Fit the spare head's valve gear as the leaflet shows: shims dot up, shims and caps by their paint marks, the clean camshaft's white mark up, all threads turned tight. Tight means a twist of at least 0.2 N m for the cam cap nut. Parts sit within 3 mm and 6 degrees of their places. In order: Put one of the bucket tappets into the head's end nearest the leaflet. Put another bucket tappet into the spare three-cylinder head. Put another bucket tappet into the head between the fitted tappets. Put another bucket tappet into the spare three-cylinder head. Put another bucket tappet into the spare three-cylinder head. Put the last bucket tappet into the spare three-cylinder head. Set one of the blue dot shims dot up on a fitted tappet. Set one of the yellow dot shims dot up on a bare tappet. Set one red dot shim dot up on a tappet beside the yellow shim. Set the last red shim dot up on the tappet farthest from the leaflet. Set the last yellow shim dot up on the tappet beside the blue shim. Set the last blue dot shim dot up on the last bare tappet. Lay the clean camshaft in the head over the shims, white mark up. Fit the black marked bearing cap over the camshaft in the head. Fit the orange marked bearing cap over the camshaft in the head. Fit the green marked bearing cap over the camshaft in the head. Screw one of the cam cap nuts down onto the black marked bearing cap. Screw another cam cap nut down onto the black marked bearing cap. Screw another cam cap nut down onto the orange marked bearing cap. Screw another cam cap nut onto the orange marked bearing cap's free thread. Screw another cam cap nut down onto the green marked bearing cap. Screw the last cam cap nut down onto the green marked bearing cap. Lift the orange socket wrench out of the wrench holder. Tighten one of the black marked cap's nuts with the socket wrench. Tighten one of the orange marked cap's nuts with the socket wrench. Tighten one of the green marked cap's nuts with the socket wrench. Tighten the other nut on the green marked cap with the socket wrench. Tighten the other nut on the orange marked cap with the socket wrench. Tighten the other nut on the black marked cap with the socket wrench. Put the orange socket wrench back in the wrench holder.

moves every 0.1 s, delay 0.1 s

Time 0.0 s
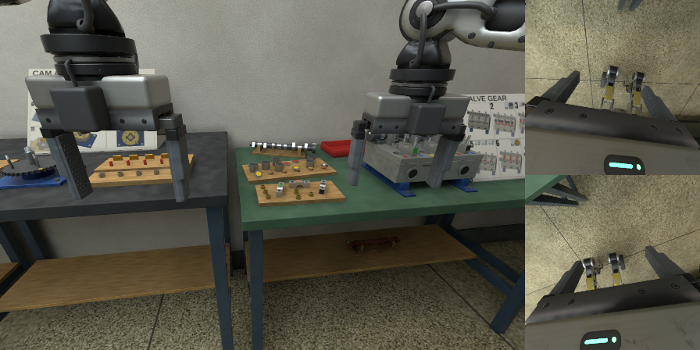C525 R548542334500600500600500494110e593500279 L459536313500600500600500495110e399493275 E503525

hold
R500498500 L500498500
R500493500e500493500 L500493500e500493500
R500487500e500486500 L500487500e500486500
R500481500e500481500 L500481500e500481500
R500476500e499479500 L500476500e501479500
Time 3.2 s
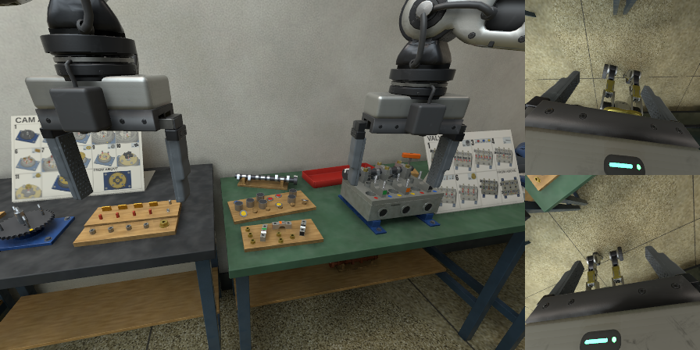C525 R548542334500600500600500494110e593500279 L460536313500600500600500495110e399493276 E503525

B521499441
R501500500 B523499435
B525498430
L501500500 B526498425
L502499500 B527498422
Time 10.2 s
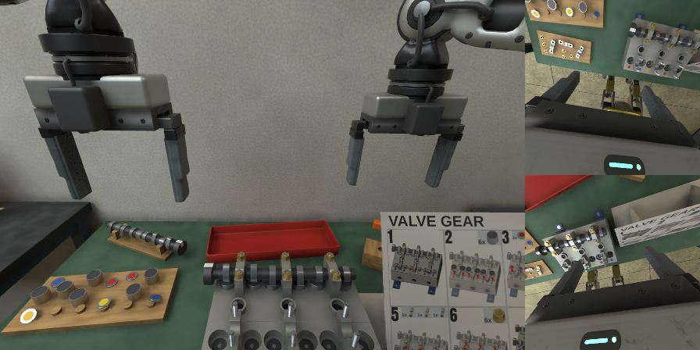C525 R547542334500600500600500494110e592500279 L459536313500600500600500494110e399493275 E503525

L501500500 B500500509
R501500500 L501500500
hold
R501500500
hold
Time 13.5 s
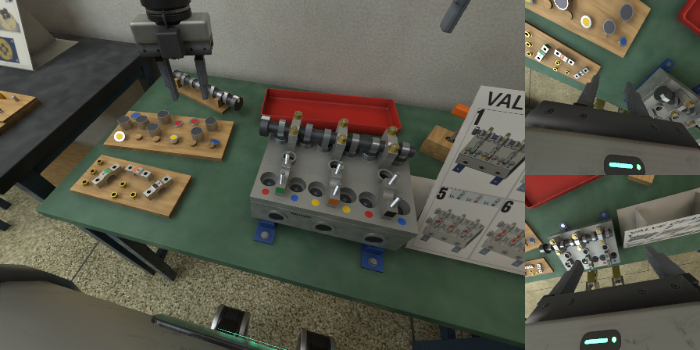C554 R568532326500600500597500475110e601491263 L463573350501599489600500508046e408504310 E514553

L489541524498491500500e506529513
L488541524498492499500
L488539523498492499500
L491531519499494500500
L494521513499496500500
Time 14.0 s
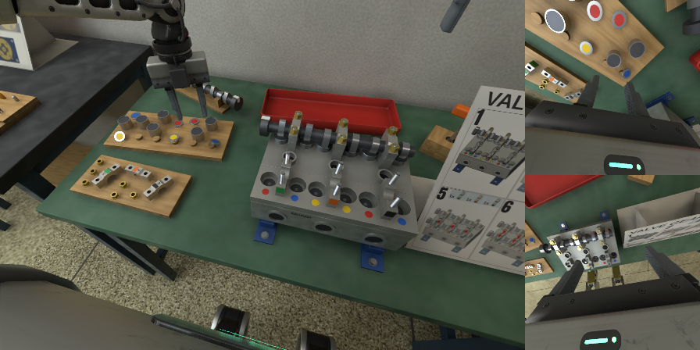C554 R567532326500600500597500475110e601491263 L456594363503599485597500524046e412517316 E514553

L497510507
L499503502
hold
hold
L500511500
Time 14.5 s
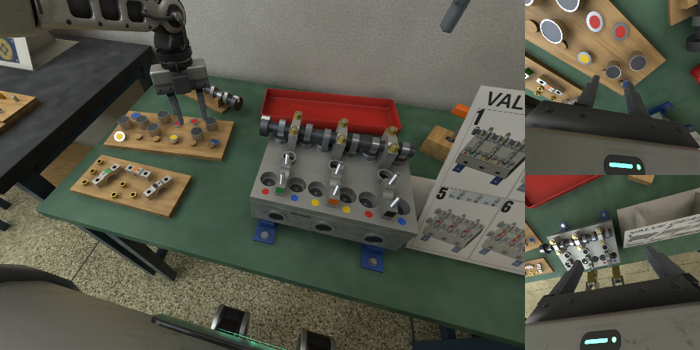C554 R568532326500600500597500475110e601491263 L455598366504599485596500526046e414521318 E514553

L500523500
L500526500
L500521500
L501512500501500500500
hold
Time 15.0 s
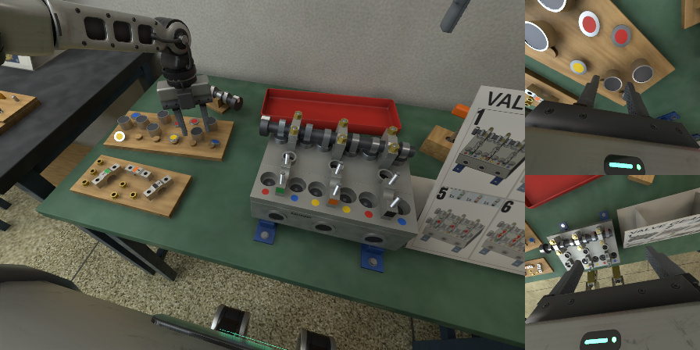C554 R568532326500600500597500475110e601491263 L455609365504599485597500526046e416526319 E514553

hold
L500499500500500500460
L499500500500500500460
L500500500500500500460
L500500500
L500500500500500500460
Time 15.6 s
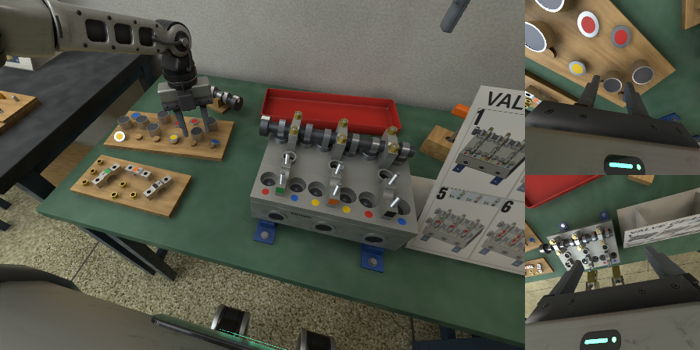C554 R568532326500600500597500475110e601491263 L455609366504599485596500526031e416526319 E514553

L500500500500500500490
L500500500500500500490
L500500500500500500490
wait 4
L500485500500499500500
L500470499500498500500e494483496
L502455497500494500500e492476494
L505448495500490500500e491474492
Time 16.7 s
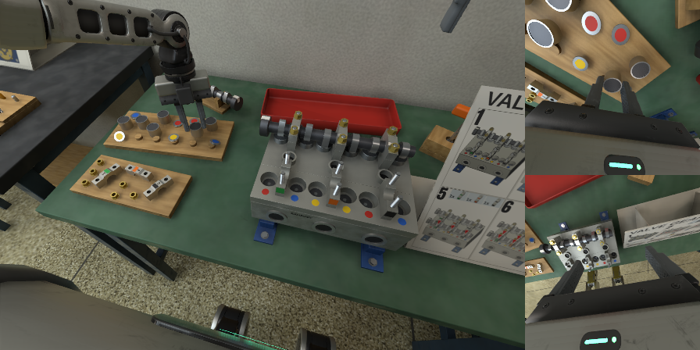C554 R568532326500600500597500475110e601491263 L455603365504599486596500528031e415523318 E514553

L508447490500489500500e490474490
L512451484499489500500e491475489
L519460475499490499500e492477489
L524471469500490500500e494482491
L531482464500489500500e498486494
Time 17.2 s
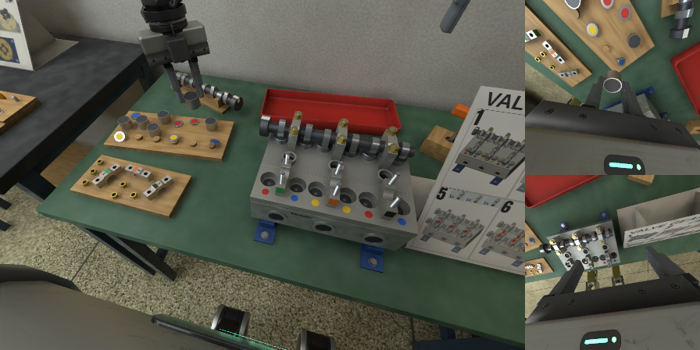C554 R568533326500600500597500475110e601491263 L461577358507599487589500545031e410509313 E514553

L538488462499489500500e505487498
L543490464499489500500e512487501
L545491467500488499500e520486504
L546491469500488499500e524485505
L547491471500489500500e529485506
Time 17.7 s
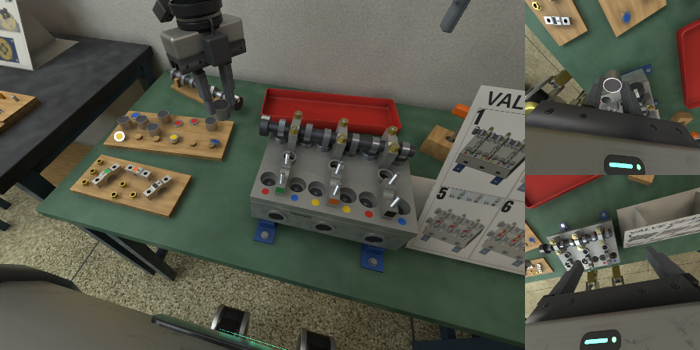C554 R568532326500600500597500475110e600491263 L481569339509599488578500563031e414501312 E514553

L548491473499489500500e534485505
L549491474499488499500e537485503
L550491475500488499500
L550491475500489500500
L550491476500489500500
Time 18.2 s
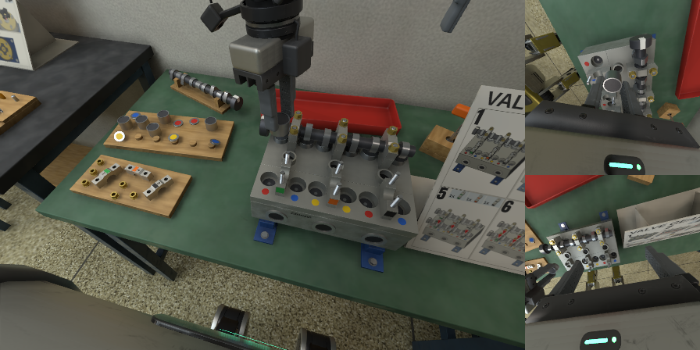C554 R568532326500600500597500475110e601491263 L508565324512599490563500578031e433493314 E514553

L550492476500489499500
L550495476500489499500e546490491
L550498476500488499500
L550503476500488500500
L547508477500489500500
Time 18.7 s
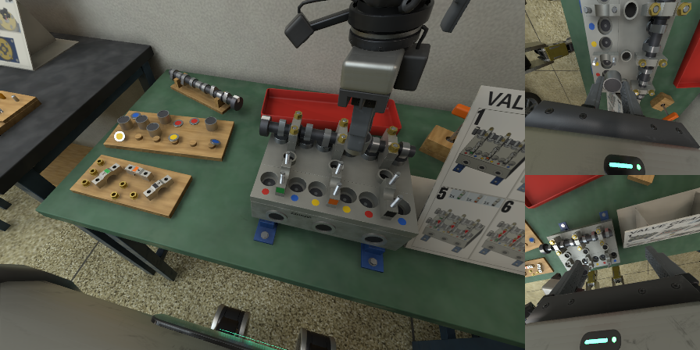C554 R567532326500600500597500475110e600491263 L535562311514599493545500589031e458488310 E514553

L542515481500490499500
L534523484500491499500
L522532490500493499500
L512536495500494499500e520512496
L504534498e513511499
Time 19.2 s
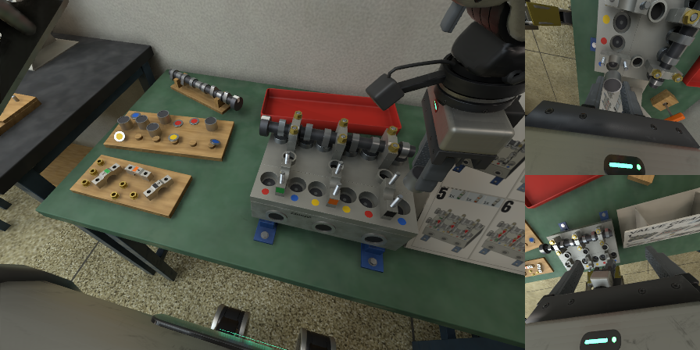C554 R567532326500600500597500475110e600491263 L555572301515599495528500596031e479493305 E514553

L501528500
L499516500
L499505500
hold
hold
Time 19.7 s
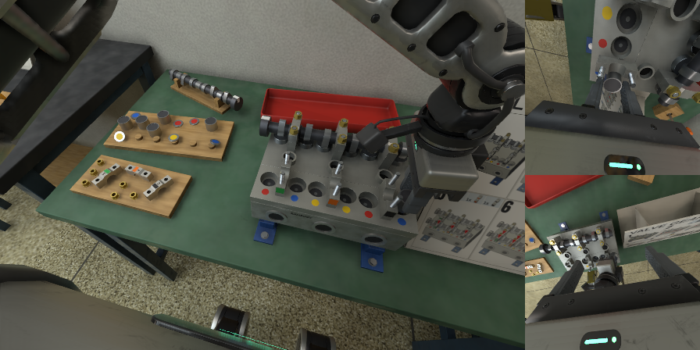C554 R567532326500600500597500475110e601491263 L556584300515599496525500597031e483498305 E514553

L500500501
L500502501
L500504500501500501500e500506503
L500504500e500508504
L500504500e499507504
L500505500
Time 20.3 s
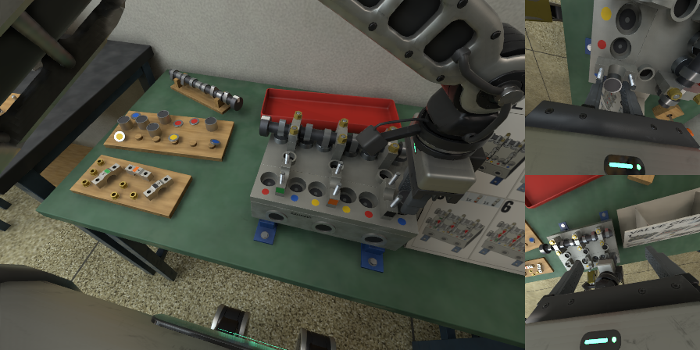C554 R568532326500600500597500475110e601491263 L556585301514599497525500597031e483499306 E514553

L500506500
L500505500
L500504500
L500505500
L500505500
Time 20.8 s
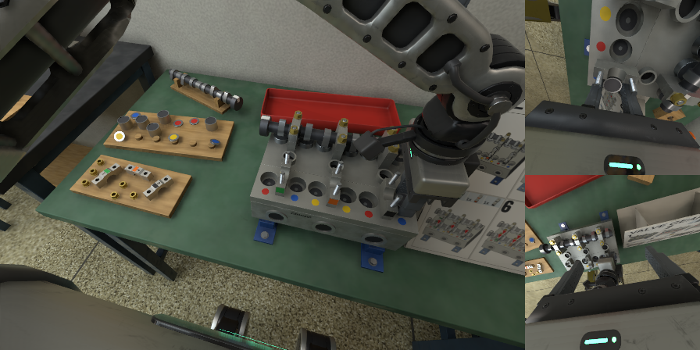C554 R568532326500600500597500475110e601491263 L556587300515599497525500597031e483501307 E514553

hold
hold
hold
L500500500500500500511
hold
hold
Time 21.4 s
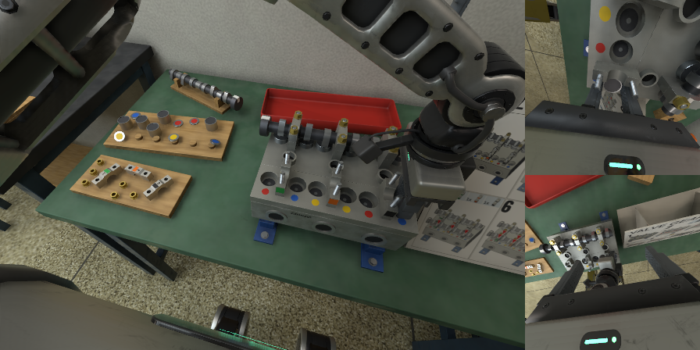C554 R567532326500600500597500475110e601491263 L556589300515599497525500597035e483502307 E514553

hold
L500493500
L500480500
L497467502
L493458504500500501500
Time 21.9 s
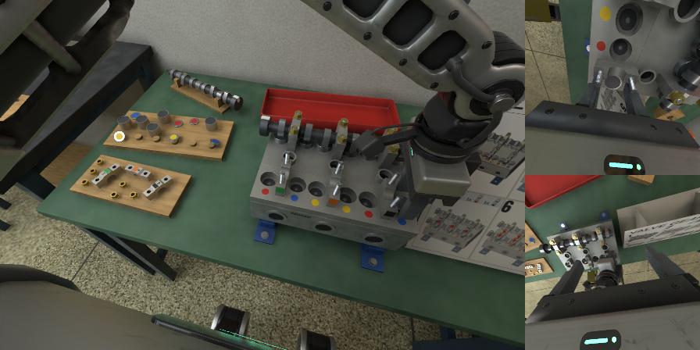C554 R567532326500600500597500475110e600491263 L556585301515599497525499597042e482500307 E514553

L488457507
L482462511500500501500
L474471516500500502500
L468479520e470486505
L463486523500500502500
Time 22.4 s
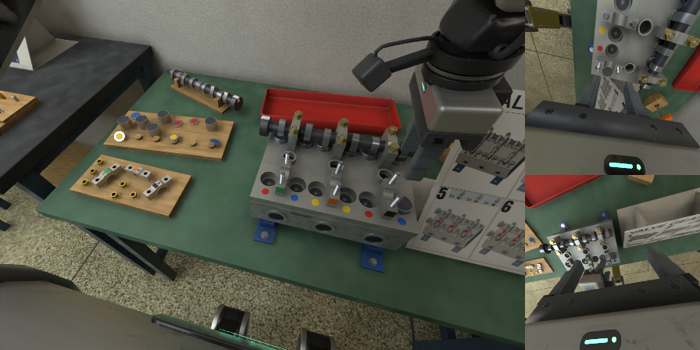C554 R568532326500600500597500475110e601491263 L548565306513599497525500597042e471490308 E514553

L458493526
L455499528500500502500
L455503528500500502500
L455507528501500502504
L456510528501500502500e465504503
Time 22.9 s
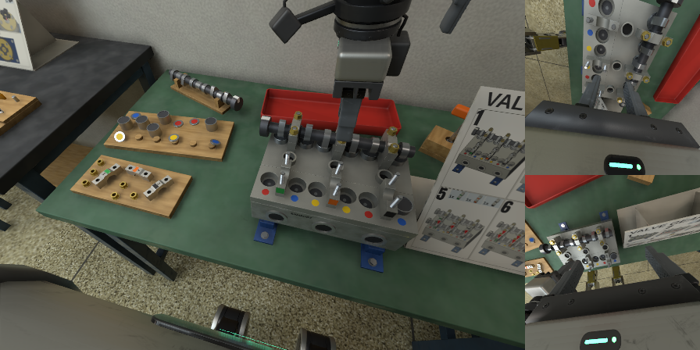C554 R568533326500600500597500475110e601491263 L525561320510599497525500597042e450489312 E514553

L456511528e467506502
L456511528500500502500e467508501
L456511529500500502500e469510501
L457511530501500502500
L458511530501500502500
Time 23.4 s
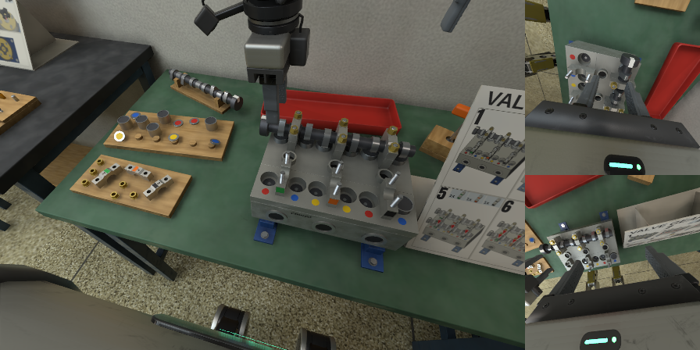C554 R568532326500600500597500475110e601491263 L501567335508600498525500597046e432492313 E514553

L459511531501500502500
L460511533501500502500
L461511535500500502500e482519503
L464511537500500502500e488519504
L467512540501500502500
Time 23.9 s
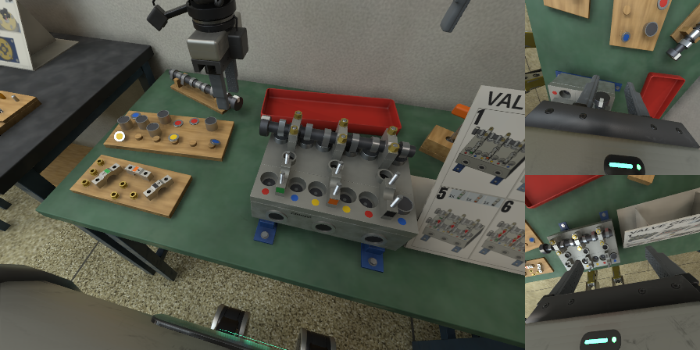C554 R567532326500600500597500475110e601491263 L479573352505600499526500597046e419501314 E514553

L472516540501500502500
L477523538501500502500
L482533531501500502500
L487541522501500502500
L493541513
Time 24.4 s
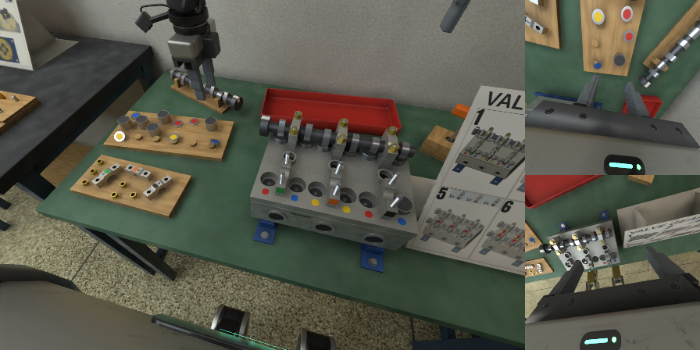C554 R568532326500600500597500475110e601491263 L465584372501600499526500597046e420511318 E514553

L497533506501500501500
L500521502
hold
hold
L500500500
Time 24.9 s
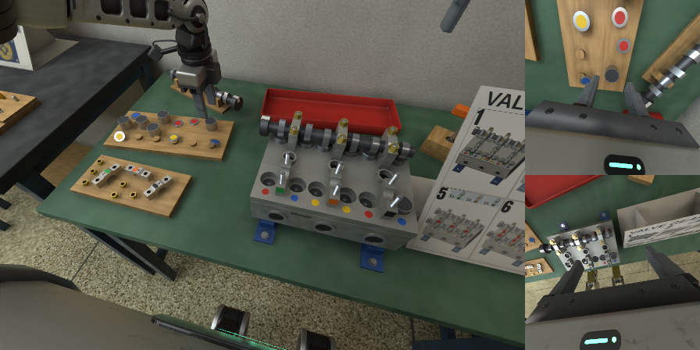C554 R568532326500600500597500475110e601491263 L463599376499600500526500597046e424519321 E514553

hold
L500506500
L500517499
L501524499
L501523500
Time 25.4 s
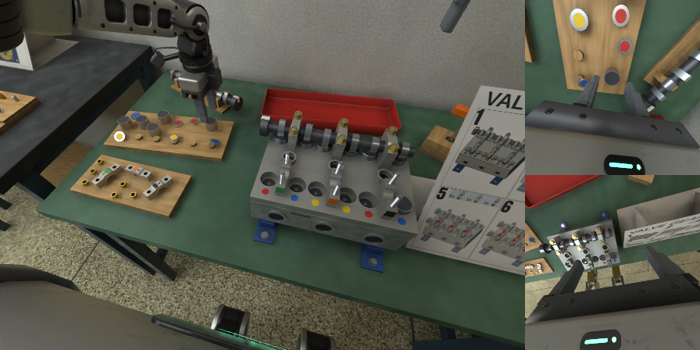C554 R567532326500600500597500475110e601491263 L463604376500600500526500597046e424521321 E514553

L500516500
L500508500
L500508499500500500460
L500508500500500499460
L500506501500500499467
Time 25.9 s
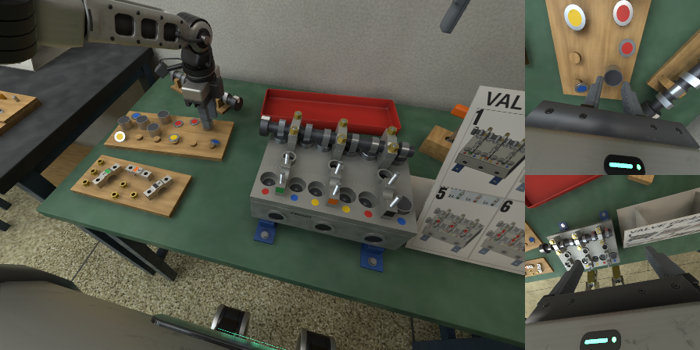C554 R567532326500600500597500475110e601491263 L463608376499600500525500597031e425524322 E514553

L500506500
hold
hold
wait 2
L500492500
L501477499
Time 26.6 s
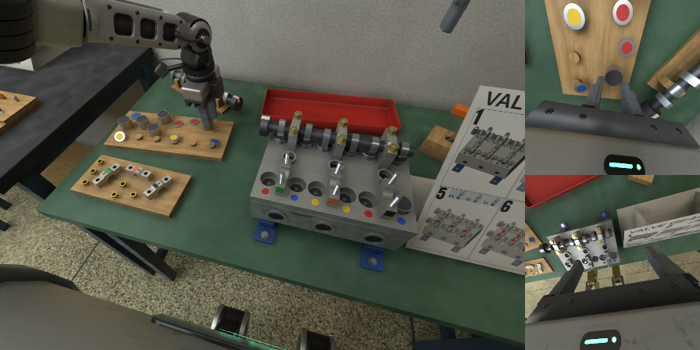C554 R568532326500600500597500475110e601491263 L463608376500600500525500597031e425524322 E514553

L503458497
L506448492
L510448486
L515453479
L520461472
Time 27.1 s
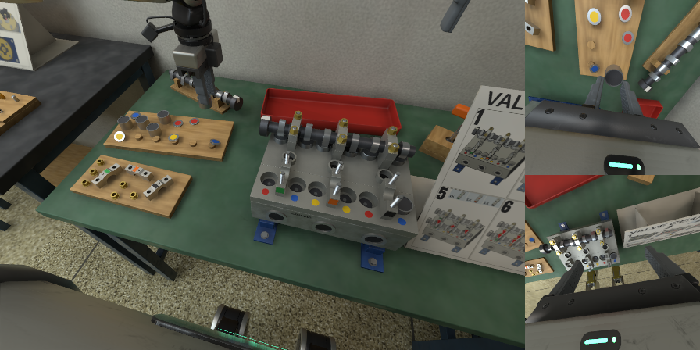C554 R568532326500600500597500475110e600491263 L466585371500600500525500597031e421513319 E514553

L525468466e499476492
L529476462e502478493
L531483459e505482495
L533488458e509485497
L535490458e513486498
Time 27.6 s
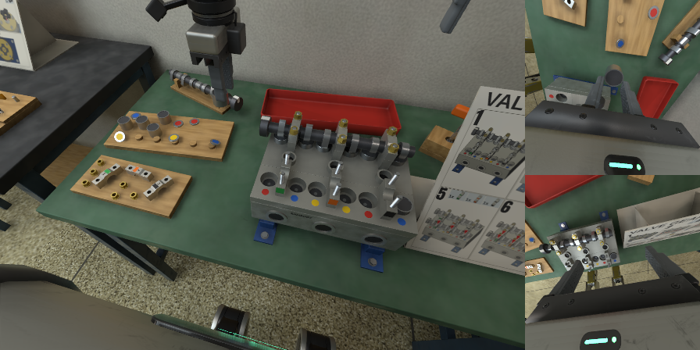C554 R567533326500600500597500475110e601491263 L481571351499600500525500597031e420502315 E514553

L537491459e519487499
L538491461e523487500
L540490463e528487500
L542490465e532487499
L543491467e536489498
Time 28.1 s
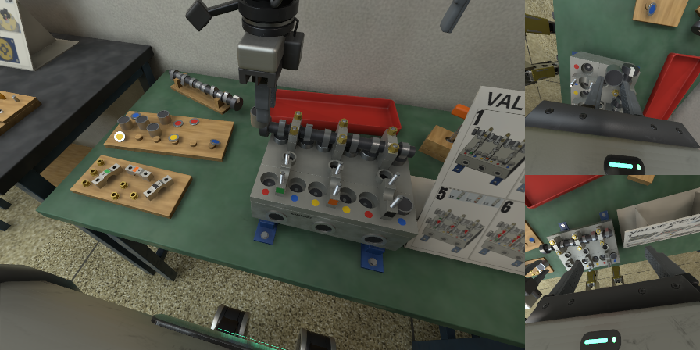C554 R567532326500600500597500475110e601491263 L502565330500600500525500597031e432494314 E514553

L545491469
L546491471
L547493472
L546498474500501499500
L544505475
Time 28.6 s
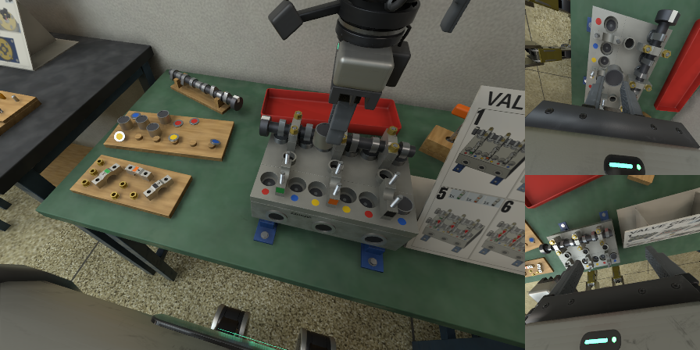C554 R568532326500600500597500475110e600491263 L526561314499600500526500597031e454490312 E514553

L538515478e539506492
L531525482e534510493
L520536489e526516498
L511543495e518520503
L504539498e511517504
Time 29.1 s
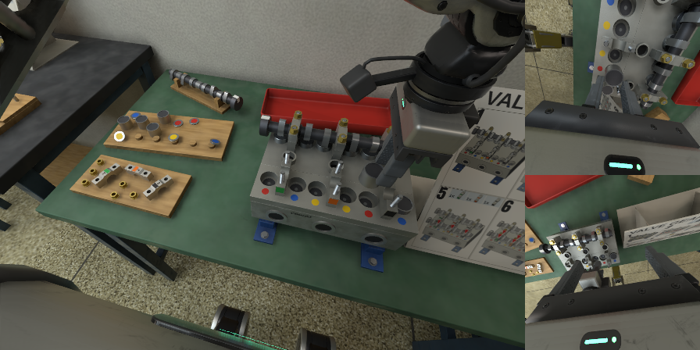C554 R568532326500600500597500475110e600491263 L542574304500600500526500597031e473495309 E514553

L501529499
L499515500
hold
hold
hold
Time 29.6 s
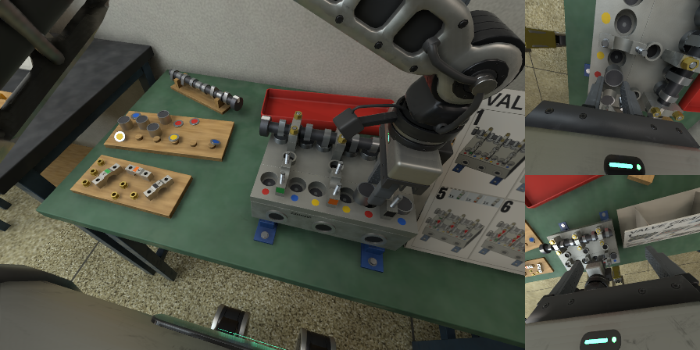C554 R568532326500600500597500475110e601491263 L543584304501600500526499597031e477500310 E514553

L499499501
L497496501
L492496502
L489498502
L492500502
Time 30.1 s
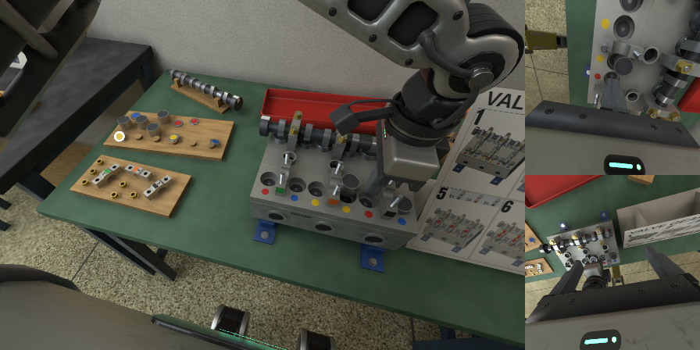C554 R568532326500600500597500475110e601491263 L541583304500600500526500597000e475499311 E514553

hold
hold
L500500500500500500540
L500500500500500500540
L500500500500500500540
L500500500500500500518
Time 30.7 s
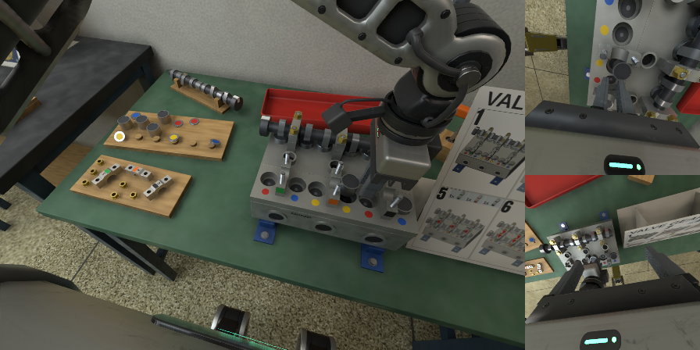C554 R568532326500600500597500475110e601491263 L540583305500600500526500597030e474499311 E514553

hold
hold
hold
L494498505
L488496511
L488498512
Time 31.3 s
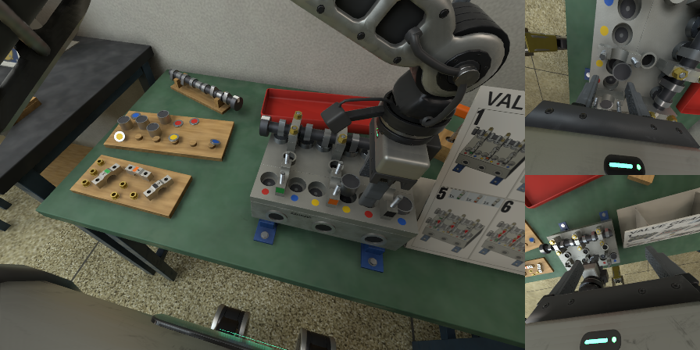C554 R567532326500600500597500475110e600491263 L539582305500600500526500597048e473499312 E514553

L491504508
L495509503
L498510501
L500507500
hold
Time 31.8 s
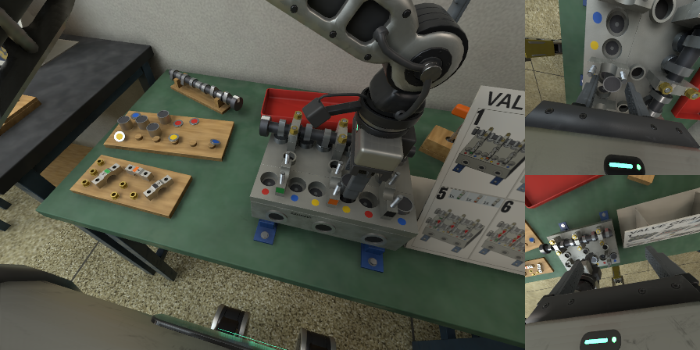C554 R568532326500600500597500475110e601491263 L535585309500600500526500597048e469499314 E514553

hold
L500500500500499500460
L500500500500499500460
L500500500500500500460
L500500500500501500490
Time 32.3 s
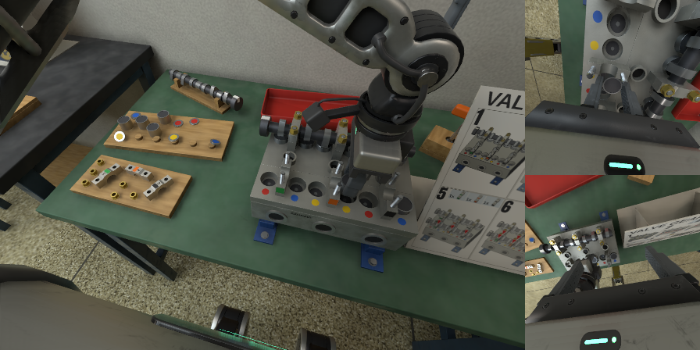C554 R568532326500600500597500475110e601491263 L535585309500600500525500597031e469500314 E514553

L500500500500500500490
L500500500500500500490
hold
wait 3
L500498498
L500496496
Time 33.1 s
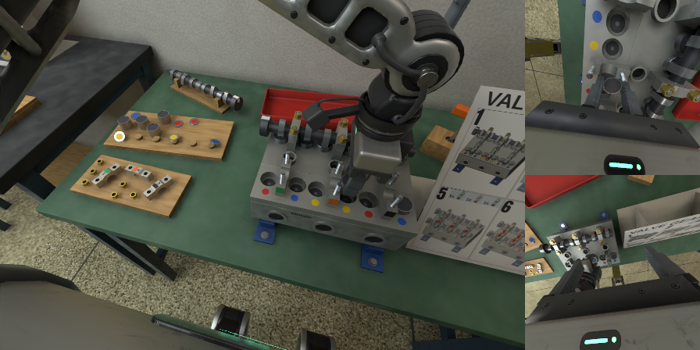C554 R568532326500600500597500475110e601491263 L535585309500600500526500597031e469500314 E514553

L500497494
L499499492
L499500494
hold
hold
